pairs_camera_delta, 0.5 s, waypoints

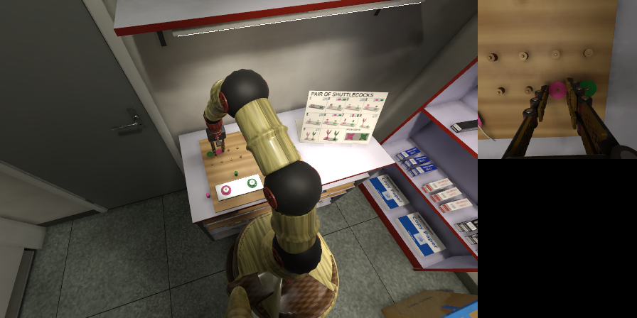R -115 -51 1040, 0 52 85, -96 24 -15, 32. Camera 901, 0 -52 -85

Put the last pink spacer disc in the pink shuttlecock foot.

position x=+0 y=-4 z=-6 grip=-8
